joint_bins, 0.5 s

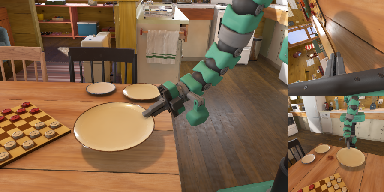R joints 24 23 -27 28 8 -23 -69, 713 -2 75, 89 17 -42, -41 -6 -91, 2. Torso joints 411. Camera 855 618 459, -19 -88 -45, -98 20 1

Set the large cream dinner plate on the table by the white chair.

121 132 122 116 128 140 120 1 128
